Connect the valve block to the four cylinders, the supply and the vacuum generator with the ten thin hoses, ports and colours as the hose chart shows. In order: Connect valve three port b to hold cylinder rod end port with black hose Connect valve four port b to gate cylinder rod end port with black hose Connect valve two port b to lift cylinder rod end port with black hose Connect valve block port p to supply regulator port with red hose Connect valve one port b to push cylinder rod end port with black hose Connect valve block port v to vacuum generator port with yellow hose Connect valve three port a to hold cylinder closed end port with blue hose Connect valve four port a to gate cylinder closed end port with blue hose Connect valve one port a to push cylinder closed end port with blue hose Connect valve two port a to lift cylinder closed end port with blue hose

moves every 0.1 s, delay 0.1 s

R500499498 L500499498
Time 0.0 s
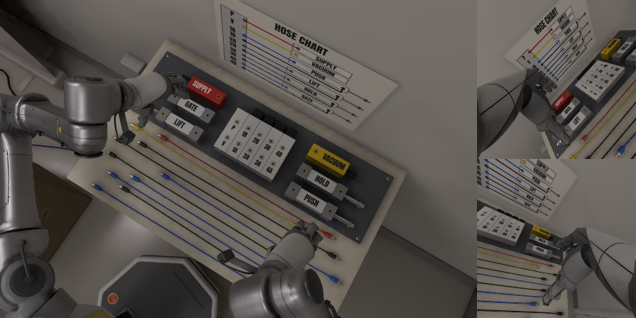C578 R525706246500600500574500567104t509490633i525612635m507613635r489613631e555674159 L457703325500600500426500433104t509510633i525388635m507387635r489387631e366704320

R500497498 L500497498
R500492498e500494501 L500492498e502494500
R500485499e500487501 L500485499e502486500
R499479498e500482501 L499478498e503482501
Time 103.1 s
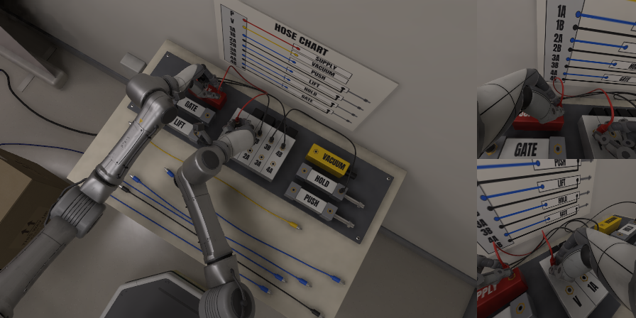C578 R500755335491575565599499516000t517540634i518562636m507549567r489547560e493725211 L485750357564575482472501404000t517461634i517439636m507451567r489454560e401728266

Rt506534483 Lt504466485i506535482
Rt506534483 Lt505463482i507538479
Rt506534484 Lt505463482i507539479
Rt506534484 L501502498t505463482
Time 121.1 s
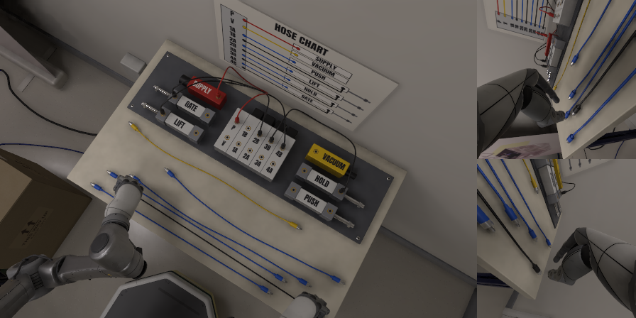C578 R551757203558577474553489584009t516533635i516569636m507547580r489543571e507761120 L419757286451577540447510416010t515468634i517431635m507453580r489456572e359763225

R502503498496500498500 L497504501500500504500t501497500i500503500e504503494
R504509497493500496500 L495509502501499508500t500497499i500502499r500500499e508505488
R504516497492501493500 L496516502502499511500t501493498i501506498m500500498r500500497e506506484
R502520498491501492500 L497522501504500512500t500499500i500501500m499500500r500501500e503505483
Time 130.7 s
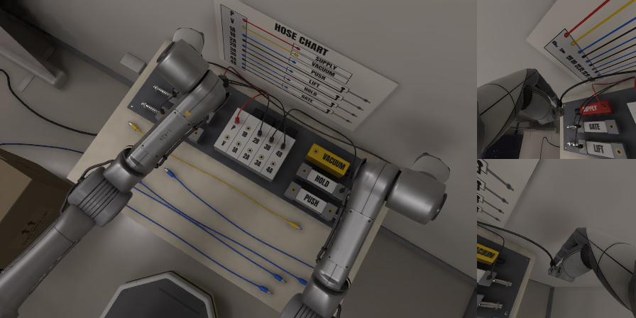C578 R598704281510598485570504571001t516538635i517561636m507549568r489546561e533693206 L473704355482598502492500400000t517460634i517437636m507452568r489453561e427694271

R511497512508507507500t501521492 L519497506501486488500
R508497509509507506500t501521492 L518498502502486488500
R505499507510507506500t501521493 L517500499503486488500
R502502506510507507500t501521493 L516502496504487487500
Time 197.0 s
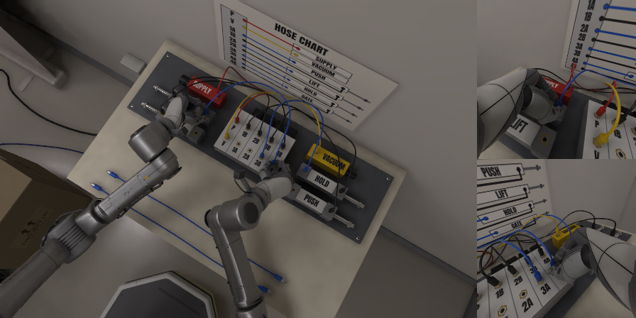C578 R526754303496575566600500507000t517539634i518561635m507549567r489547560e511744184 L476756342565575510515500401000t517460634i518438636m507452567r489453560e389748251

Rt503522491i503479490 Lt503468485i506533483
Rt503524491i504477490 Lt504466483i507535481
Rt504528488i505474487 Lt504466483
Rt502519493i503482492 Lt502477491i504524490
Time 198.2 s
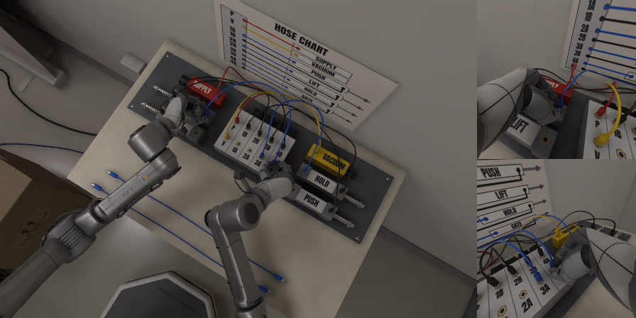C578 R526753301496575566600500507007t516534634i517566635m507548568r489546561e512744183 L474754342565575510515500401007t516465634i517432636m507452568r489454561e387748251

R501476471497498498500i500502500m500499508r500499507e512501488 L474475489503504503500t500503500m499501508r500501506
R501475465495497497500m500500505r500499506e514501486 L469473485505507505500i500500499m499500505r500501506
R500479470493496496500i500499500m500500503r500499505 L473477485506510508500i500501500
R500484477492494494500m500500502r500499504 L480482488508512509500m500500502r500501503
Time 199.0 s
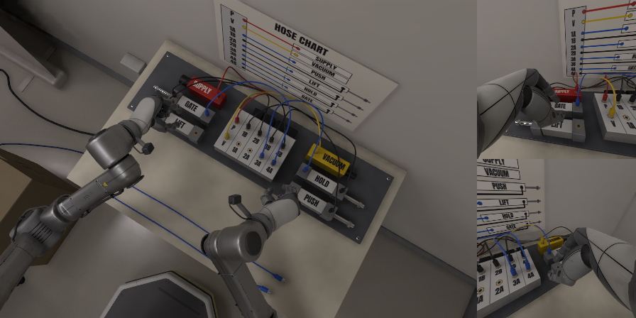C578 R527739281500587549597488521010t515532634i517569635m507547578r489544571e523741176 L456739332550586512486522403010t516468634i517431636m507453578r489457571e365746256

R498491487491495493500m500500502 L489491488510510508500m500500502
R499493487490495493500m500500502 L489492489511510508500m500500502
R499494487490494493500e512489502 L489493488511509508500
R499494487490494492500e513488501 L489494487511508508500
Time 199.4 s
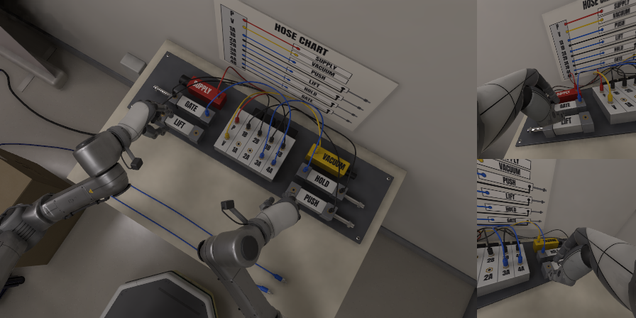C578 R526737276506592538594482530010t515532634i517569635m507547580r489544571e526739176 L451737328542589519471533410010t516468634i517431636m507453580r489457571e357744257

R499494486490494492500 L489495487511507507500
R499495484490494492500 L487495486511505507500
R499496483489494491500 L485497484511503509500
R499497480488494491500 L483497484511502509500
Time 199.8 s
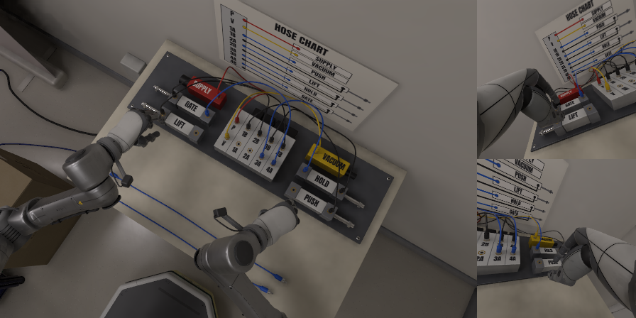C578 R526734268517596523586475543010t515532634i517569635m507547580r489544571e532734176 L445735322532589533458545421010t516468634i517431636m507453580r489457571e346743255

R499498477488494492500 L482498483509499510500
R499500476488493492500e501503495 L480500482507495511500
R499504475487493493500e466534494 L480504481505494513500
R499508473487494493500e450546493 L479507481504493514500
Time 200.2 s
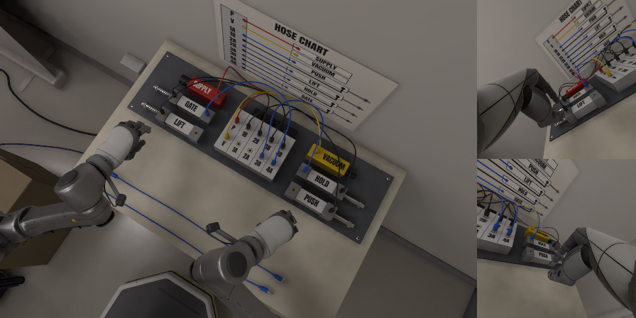C578 R527734259526596509579473555010t515532634i517569635m507547580r489544571e534733174 L436735316518588544454547425010t516468634i517431636m507453580r489457571e341744252

R499513472487494492500e462534488 L478511482502493515500
R499515473487494492500e478522484 L479514483501494516500
R500518473487494492500e488515481 L480516483500494516500
R500520473487493492500e494513478 L480519482499494517500
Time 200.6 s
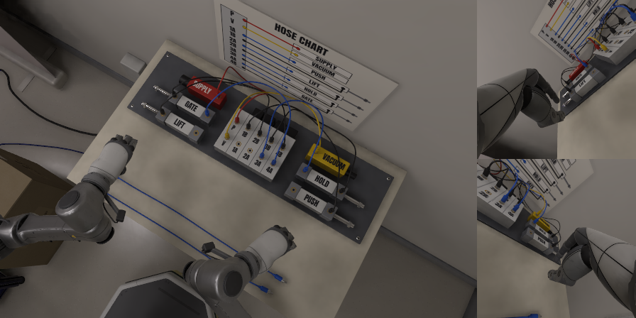C578 R526741245538592492569478569010t515532634i517569635m507547580r489544571e517750166 L425741308491587548451538421010t516468634i517431636m507453580r489457571e338744250

R499521473487493492500e491514476 L480520482498494518500
R499522473487493492500e485517474 L480521483497495518500
R499523474487492491500e482517471 L480523484497496518500
R498523475488493492500e482516471 L481522485497497518500
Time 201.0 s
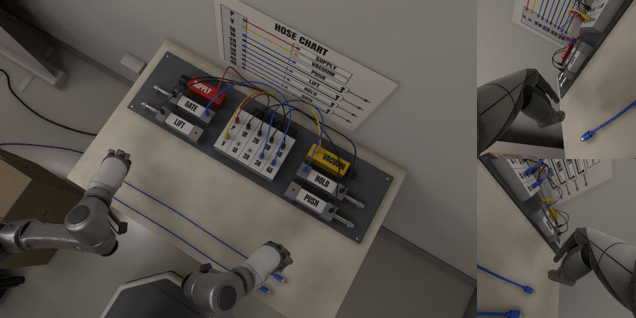C578 R527750234549585481559484579010t515532634i517569635m507547580r489544571e513756157 L416750302469584544449525418010t516468634i517431636m507453580r489457571e338744249

R498519479491494494500e483513475 L485518488496497515500
R499514485493495495500e486509482 L489514491497498511500
R500507492e493504491 L495507495
L499501498499500502500
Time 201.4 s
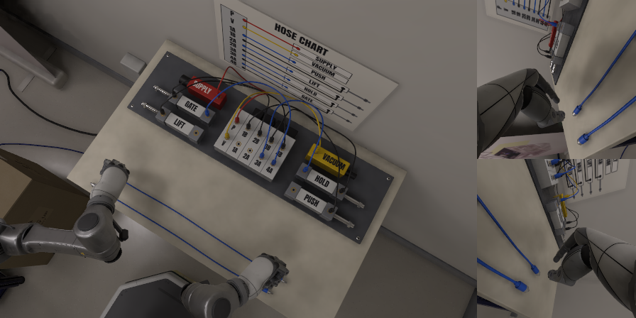C578 R526757226558577475551489586010t515532634i517569635m507547580r489544571e505762145 L409757297451577540448511415010t516468634i517431636m507453580r489457571e337745248

hold
hold
hold
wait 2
L501499498
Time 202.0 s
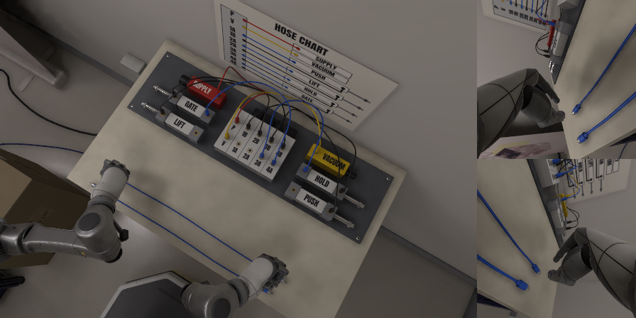C578 R526757226558577475551489585010t515532634i517569635m507547580r489544571e505762145 L409757297451577540448510415010t516468634i517431636m507453580r489457571e338745249

hold
L500499499
hold
Rt500501500 Li500502500
R502503498498500498500t500502500e495502501 L498502500500499503500t500497500i500503500
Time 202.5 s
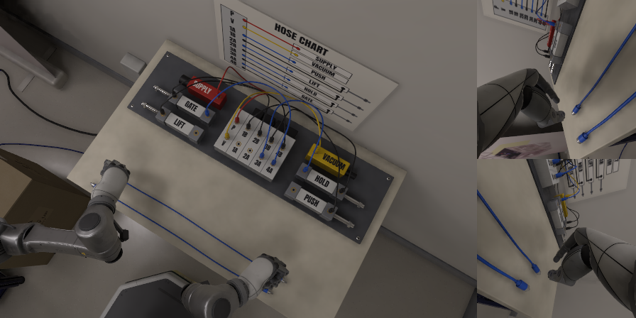C578 R526757226558577475551489585010t515532634i517569635m507547580r489544571e505762145 L409757297451577540448510415009t516468634i517431636m507453580r489457571e338745249

R504508497494501497500t501506499i501495499m500500499r500500499e488504501 L496507502500499506500t500496499i500505498m500500499r500500499
R505514497492501494500t500502500i500498500m499500500r500499500e484505499 L496514503502499509500t500501500i500501499m500499500r499500500
R504519497491501492500t500502500r500499500e484506496 L497519503503499512500t500499500r500500501
R501521497493501492500t500499500i499502500m500500501r500500501e488505495 L499520501503500511500t500498500i500502500r500499500
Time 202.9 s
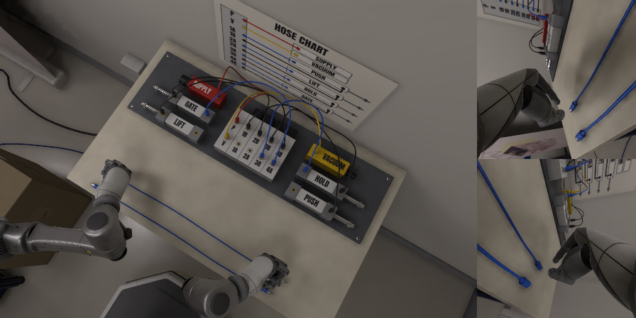C578 R528761225563571467551494586005t516535634i517566635m507547580r489543571e501763145 L407762298442571540448506415006t516466634i517435634m507453580r489457571e339745249

R500519499495500493500i499500500e489504495 L500518499504500507500t501493498i501507498m500500497r500500497
R500515499i500499500e491503495 L500515498503500504500t500492498i501509498
R499512499 L500512498t500494498m500500497r500500497
R500507499 L500507499t500496499m500500497r500500497
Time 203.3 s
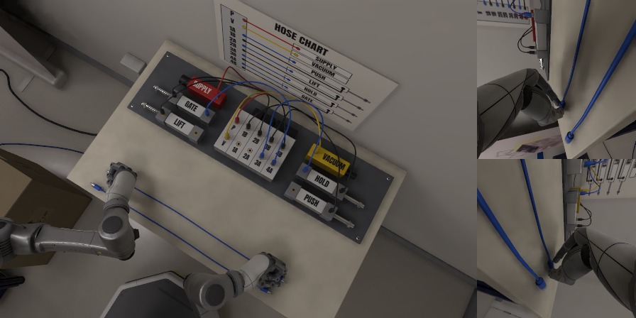C578 R529769225568563462551496586005t516535634i517567635m507547580r489543572e496765143 L407768299435563543448505415000t517461633i518440633m507453577r489457569e341746249

R500503499500500500500 L499506499t500496499m500500497r500500497
Lt500498500i501504499m500500497r500500497
Rt500499501 Lt499499500i500503499m500500497r500499497
Lt499501500i500503499m500500497r500499497
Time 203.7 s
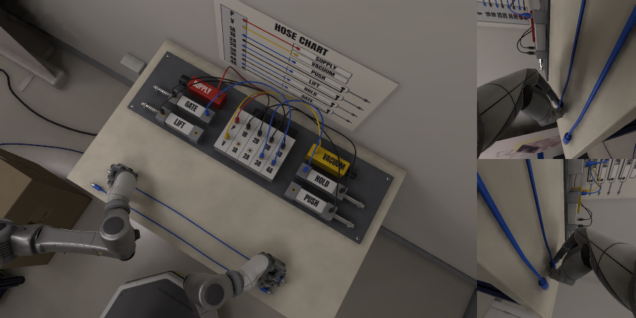C578 R529769225568562462551496586005t516535634i517566635m507547580r489543572e495765142 L407769299435563543448505415000t517461633i517437635m507452574r489456565e341746249

Rt500501500i500498500 Lt500498499i501505498m500500497r500499498
R501502499t500504500i500496500 L499501499t500493498i502511496r500499499
R501501499t501505500i500496500 L499500499t500489497i502515495m500500498r500499499
Ri501496500 Lt500489497m500500498r500499499
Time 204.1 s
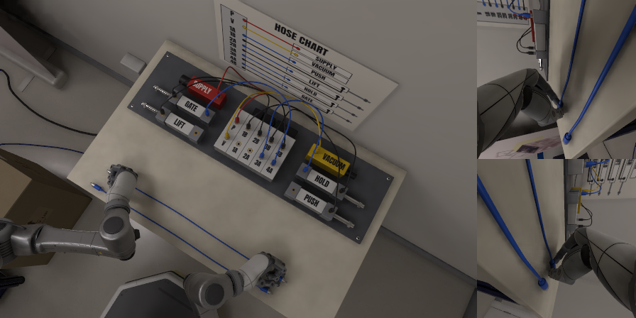C578 R529769225568562462551496586004t516535635i517564635m507547580r489543572e495765143 L407769299435563543448505415000t517461633i517438634m507452571r489455562e341746249

Rt501507499i500495500 Lt500489497m500499498r500499499
Rt501504499i500499500 Lt500489497r500499499
Rt501510497i501493497m500500499r500500499 L499500499t500489496
R501499499t502516495i502487495m500500496r500500497 L499498499t500489496m500500499r500500499
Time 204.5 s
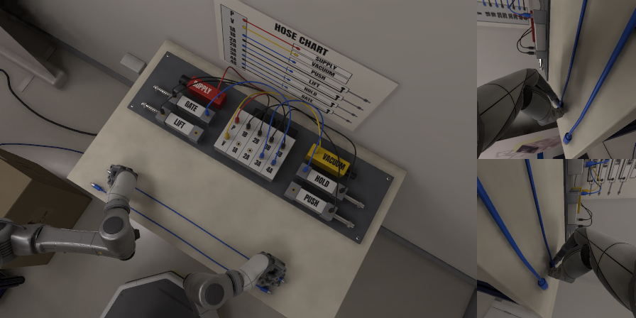C578 R529769225568563462552496586002t516536635i517561636m507547580r489543572e495765143 L407769299435563543448505415000t517461633i517438635m507451568r489453561e341746249

R500496499t502521493i503484494 L499495499t500489496
R499491499t502519494i503486495m500500496r500500497 L500491498t500492497i502510496
R498486500t501512496i502490496m500500497r500500497 L501486497t499497499i501505498e503496506
R497482501t501508498i501492498m500500497r500500497 L503481496t499497499i500504498e507497506
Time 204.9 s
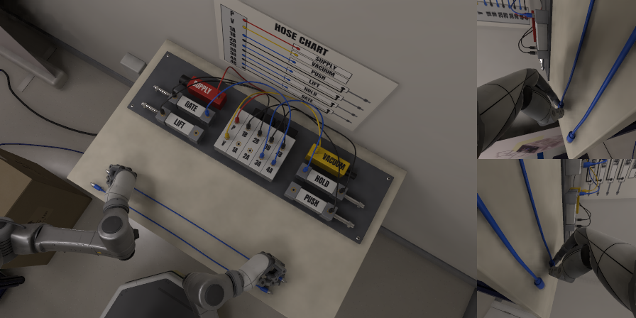C578 R528767225568563462551496586000t517538635i518561636m507547576r489543568e495765143 L407767298435563543448504415001t517462633i518439634m507451568r489454560e341746249

R496482501t500508498i500492497m500500497r500500497 L504481497t499496499i500503499e509502502
R497489500t501508498m500500497r500501497 L503489498t500495499i501504499m500500501r500500501e507503499
Rt501509497m500500497r500501497 Lt500495499
Lt500495499
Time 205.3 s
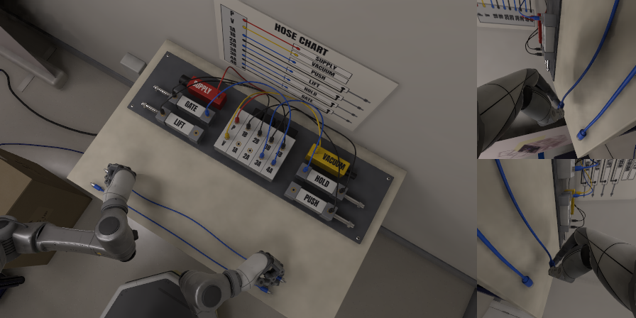C578 R527761226568563462551496586001t516537635i517561635m507547572r489544564e495765147 L408761298435563543448504415002t516463633i518438634m507451568r489454561e343746250

Rt501509497m500501498r500501498 Lt500495499i501505499
R502498502 L503497501t500495499
R507492510501500499500 L512492507t500495499i500506498e517508497
R512487520 L522487514501500499500e531515492
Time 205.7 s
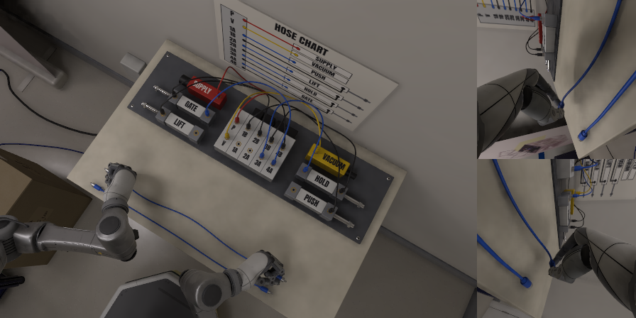C578 R528760228569563463551495586001t516538634i517561635m507548570r489545562e496764149 L410759299435563543448505415001t516462634i518439635m507451569r489454561e346747249

R517484528501500499500 L530484520502500499500t500493498i501508497e542515492
R520483534502500499500t501509498m500500499r500501499 L535483525503500499500t501491497i502509497r500500499e544507502
R522488537503499499500t501511497i502490497 L537487527503500499500t501489497i502510497m500500499
R523493539503499499500t501513496i502489496m500500498 L538492529503501499500t501487496i502512496
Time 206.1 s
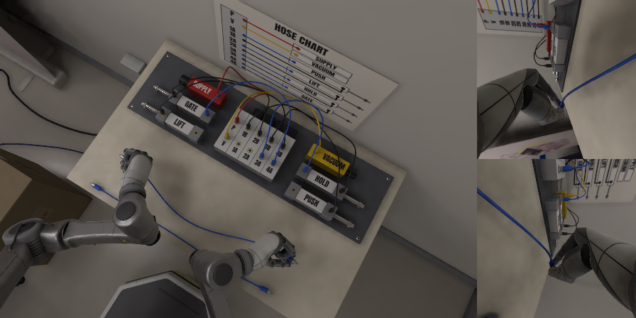C578 R537754243569562464552492585001t516538635i517561635m507548569r489546561e501759163 L425754310436563544449507414001t517462634i518439635m507451568r489454560e365750250

R522496539503499499500t501515495i502487495 L538496529503501498500t501486496i502514495
R522497538t501516495i502485494 L538498529t501485495i502515494
R523498539502499499500t502518494i503483493e513481528 L538498531502501498500t501485495
R523500538503499499500t502518494 L535499531t501484495i502516494
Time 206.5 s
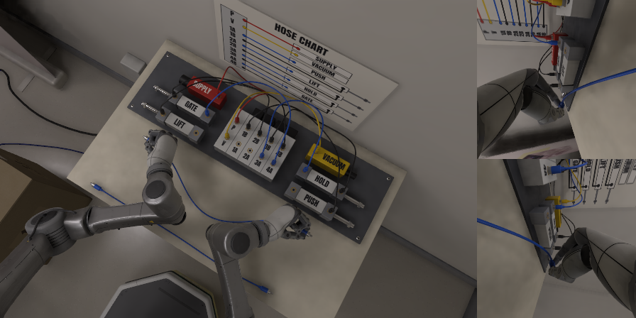C578 R547753261570562465552490585000t516538635i517561635m507548568r489546561e505751176 L442753324437563545449510415000t517462634i518440635m507451568r489454560e381745256

R521503534t502518494e513480523 L527502530502501499500t502484495e525483513
R515506526t502518494e516481517 L519505524t502484495e517486510
R509510514501499499500t502518494e511489508 L510509514t502485495
R503512504t502518494 L503511505t502485495
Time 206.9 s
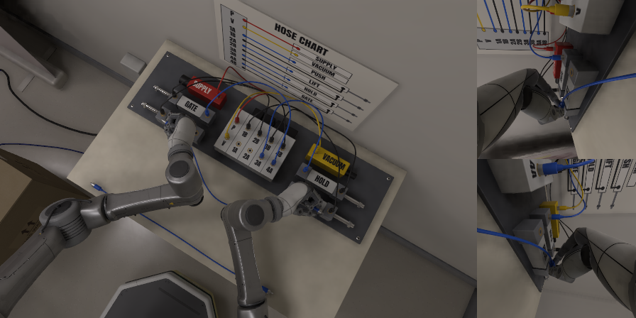C578 R555756273571562466551488585000t516538635i518561635m507548568r489546561e510744183 L451756335437562546449512415000t517461634i517440635m507451568r489454560e389740260

R500507500t501517494i502485494 L500507500t501485495i502515494
Rt501512496i502490496m500501500r500501499 Lt501491497i502510496
Rt500508498i501493498 Lt501491497
Rt500508498 Lt501489497i502512496
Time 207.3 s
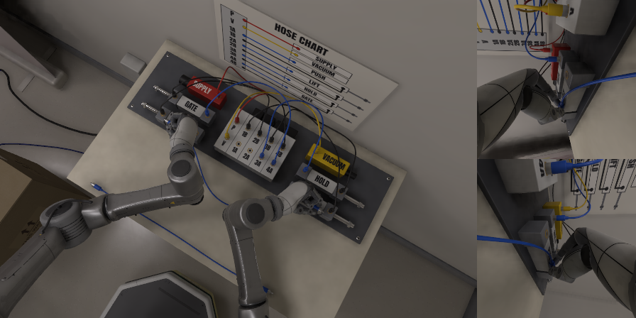C578 R555758273571562466551488585001t516538634i518561635m507549568r489547560e510745183 L451757335437562547449512415000t517462634i517439635m507451568r489454560e389740260

R500499499t501508498m500500501r500499501 Lt501487496i502513495
Rt500508498i501493498m500499501 Lt501486496i502514495
R500500499t500506498i501495498m500499502r500499502 Lt501489497i502511496
Rt500505499i501496499m500499502r500499502 L500502499t501492498i502508497
R500502499t500505499m500499503r500499503 L500503499t500494498i501506498
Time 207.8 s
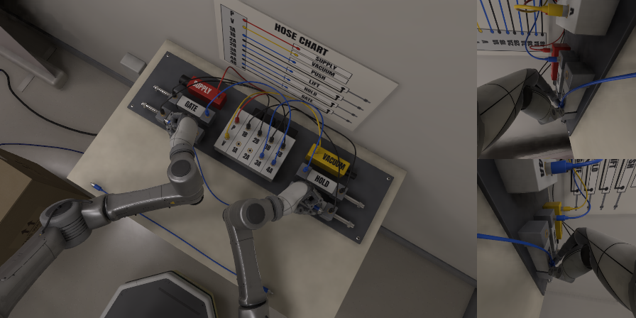C578 R555758273571562467551488585001t516538635i517562635m507548569r489546562e510745183 L451757335437562547449512415000t516462634i517439635m507451568r489454560e389740260

R500503499t500505499m500500503 L499504500t501495498i501505498m500500501r500500501
R500504499 L499506500t500496499m500501502r500501502
R500505500 L500506500t500497499i500504499m500501503
R500505500t500504499m500500501r500500501 L500506499m500501503r500501503
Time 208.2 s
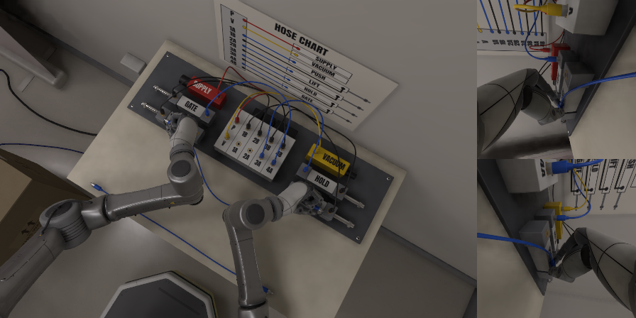C578 R555758273571562467551487585001t516538635i517563636m507548572r489545564e510745183 L451758335437562547448513415002t516463634i517438635m507452569r489454562e389740260

R501504499500500501500t500504499 Lt500497499m499500503
Rt500504499m500499501r500499501 Li500504499m499500503r500501503
Rt500504499r500499501 Li501504499
Rm500500501 Lm500500502
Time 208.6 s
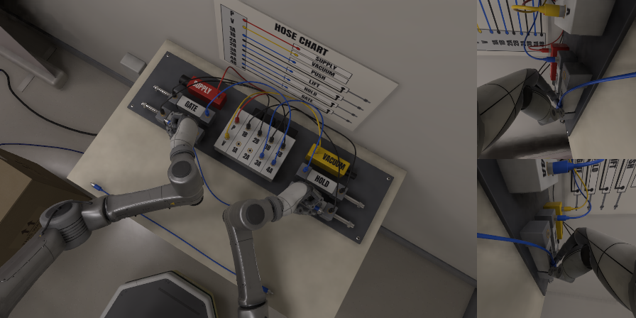C578 R555758273571562467551487585001t516537635i517563636m507547574r489544565e510745183 L451758335438562548448513415002t516463634i517437636m507452573r489456565e389740259

R500503499t501510497i502490496r500500501 L499503500t501492498i502510497r500500501
R500501499t501516495i503484494m500500499r500501499 L499501500t502486496i503516494m500500499r500500499
Rt502519493i504480492m500500497r500501497 Lt502482494i504519492m500500497r500499497
R500501499t501519493 L499500499t502483494
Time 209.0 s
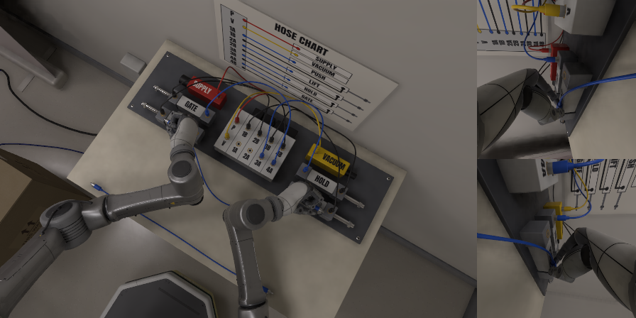C578 R555758273571562467551487585000t516538635i517562635m507547573r489545565e510745183 L451758335437562547448513415001t516462634i517438635m507452573r489456565e389740260

R499495501501500502500t501518493m500500497r500501497 L502495499498500498500t502483494m500500497r500499497
R497487505502499504500t501518494m500500497r500501498 L506487499497501496500t502483494m500500497r500499498
R500471505503499506500t501517494m500501497r500501498e509488510 L506471501496501495500t502484495r500499498
R504457501504500507500t501511497i500487495e514483511 L503457501495501493500t501489497i499512496m500499498
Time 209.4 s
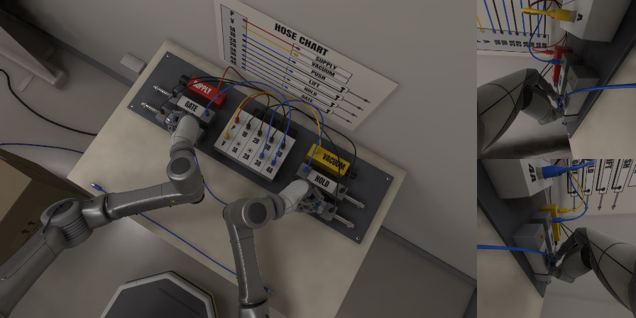C578 R554755275569566469551488585000t517539634i520562636m507547569r489546561e510744184 L453755335440566546448512415000t517462634i520439635m507452569r489454561e390740260

R509450497504500508500t501511497e514482512 L502450501495500493500t502490497
R512449494503500508500t501513496i500486495 L501448501495499494500t502487496i500513495
R515449493503501507500t502516495i501484494 L501448502495499494500t503485495i502515494
R517450493502501507500t502518494i502483493 L501449502495499494500t503483494i503517493
